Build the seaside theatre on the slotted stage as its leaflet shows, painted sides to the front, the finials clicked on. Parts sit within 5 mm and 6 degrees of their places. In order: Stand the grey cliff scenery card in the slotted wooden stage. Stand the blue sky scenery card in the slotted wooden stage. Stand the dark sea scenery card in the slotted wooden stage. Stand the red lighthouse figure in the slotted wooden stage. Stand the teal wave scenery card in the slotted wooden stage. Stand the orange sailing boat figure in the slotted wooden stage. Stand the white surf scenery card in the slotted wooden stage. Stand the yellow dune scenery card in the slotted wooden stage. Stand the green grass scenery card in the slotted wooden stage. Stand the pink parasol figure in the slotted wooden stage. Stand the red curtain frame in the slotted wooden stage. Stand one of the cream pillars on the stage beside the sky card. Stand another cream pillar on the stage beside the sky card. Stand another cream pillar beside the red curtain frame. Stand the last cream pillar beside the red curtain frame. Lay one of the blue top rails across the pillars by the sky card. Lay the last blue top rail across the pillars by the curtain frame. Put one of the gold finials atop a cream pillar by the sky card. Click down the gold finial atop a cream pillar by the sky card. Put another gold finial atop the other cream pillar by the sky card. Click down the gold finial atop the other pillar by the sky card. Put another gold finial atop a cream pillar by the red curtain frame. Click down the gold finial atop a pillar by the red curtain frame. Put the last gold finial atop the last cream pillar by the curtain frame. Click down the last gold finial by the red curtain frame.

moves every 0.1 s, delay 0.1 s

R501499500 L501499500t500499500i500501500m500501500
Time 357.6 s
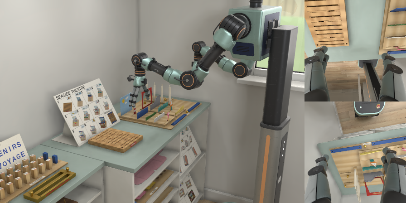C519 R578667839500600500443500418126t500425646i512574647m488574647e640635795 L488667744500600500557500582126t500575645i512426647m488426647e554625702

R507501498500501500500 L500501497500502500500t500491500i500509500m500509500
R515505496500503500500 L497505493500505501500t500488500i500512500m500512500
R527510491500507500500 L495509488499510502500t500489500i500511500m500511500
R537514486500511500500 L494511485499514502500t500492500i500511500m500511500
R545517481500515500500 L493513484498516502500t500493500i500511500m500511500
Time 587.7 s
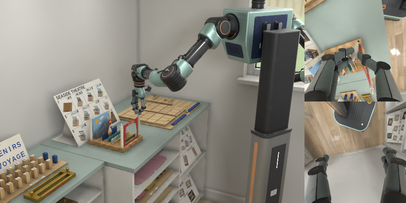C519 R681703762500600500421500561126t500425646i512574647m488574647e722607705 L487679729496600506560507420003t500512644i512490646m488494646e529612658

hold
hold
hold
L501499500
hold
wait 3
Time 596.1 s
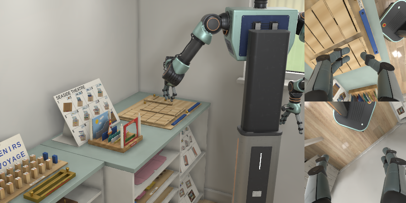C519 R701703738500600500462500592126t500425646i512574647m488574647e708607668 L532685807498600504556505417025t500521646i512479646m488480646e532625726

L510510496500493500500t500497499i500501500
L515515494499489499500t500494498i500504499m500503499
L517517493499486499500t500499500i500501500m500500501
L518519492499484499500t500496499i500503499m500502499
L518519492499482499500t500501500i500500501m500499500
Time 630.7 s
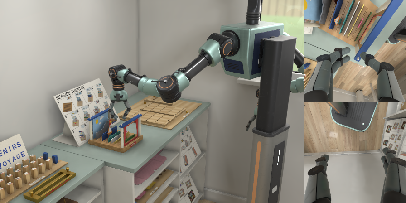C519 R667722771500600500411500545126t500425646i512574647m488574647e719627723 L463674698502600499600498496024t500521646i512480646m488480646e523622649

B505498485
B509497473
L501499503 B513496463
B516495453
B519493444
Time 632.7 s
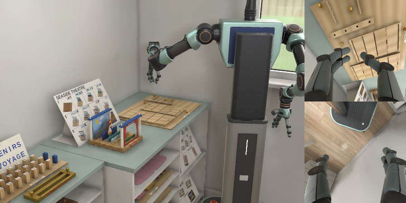C519 R702723770500600500474500597126t500425646i512574647m488574647e700626700 L511674874501600498564498423024t500521646i512480646m488480646e514622796

B504499487
hold
hold
hold
hold
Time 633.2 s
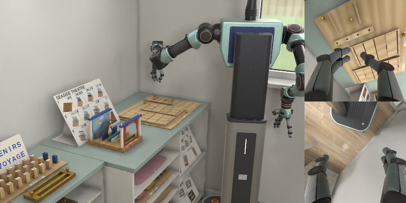C519 R702722769500600500477500597126t500425646i512574647m488574647e699627699 L514674878501600498562498421024t500521646i512480646m488480646e515622800

hold
L501500500t500501500i500499500m500499500
L496506500500498500500
L490513500501495501500
L484521500502491502500i500499500
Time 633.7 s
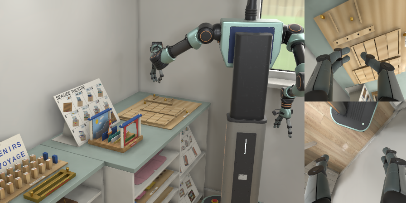C519 R702723769500600500477500597126t500425646i512574647m488574647e699627700 L512677878501600498564498423026t500522646i512479646m488479646e516622800

L479528500502487502500
L477532501502485502500
L477533502502484503500
L477533502503484503500
L478531501503485503500
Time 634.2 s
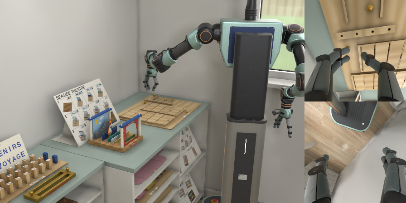C519 R702723770500600500477500597126t500425646i512574647m488574647e699627700 L500693879497600501582503443026t500522646i512479646m488479646e520627801

L480527500502488503500
L485520501502492502500
L492512501501496501500
L497504500501498501500
hold
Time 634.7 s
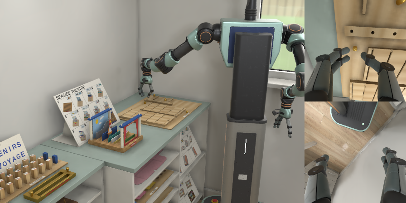C519 R702723770500600500477500597126t500425646i512574647m488574647e699627700 L493703880495600503589506454026t500522646i512479646m488479646e523629805

hold
hold
L500505499
L499512498
L500519498
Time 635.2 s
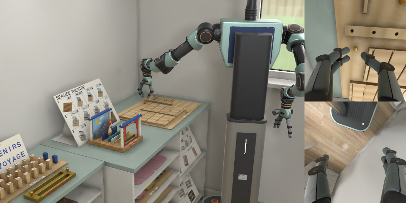C519 R702723769500600500477500597126t500425646i512574647m488574647e699627700 L493706880495600503589506455026t500522646i512479646m488479646e524630805

L500521498
L500518500
L501513500
L501506499
hold
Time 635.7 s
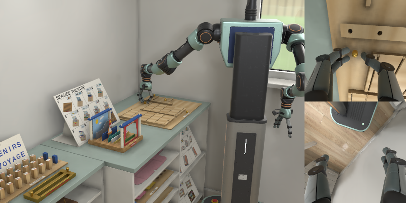C519 R702723770500600500477500597126t500425646i512574647m488574647e699627700 L493714879495600503589506455026t500522646i512479646m488479646e528632809

hold
hold
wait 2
Lt500495500i500504500m500504500
Lt500494500i500505500
Lt500494500m500504500
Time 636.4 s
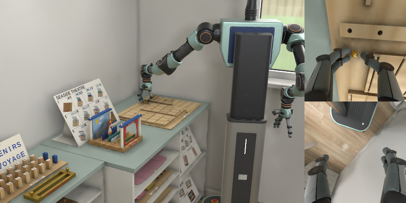C519 R702723770500600500477500597126t500425646i512574647m488574647e699627700 L492714879494600503589507455020t500519646i512481647m488482646e528632808

Lt500494500i500505500m500504500
Lt500494500i500505500m500504500
Lt500494500i500505500m500504500
Lt500494500i500505500m500505500
Lt500499500i500501500m500505500
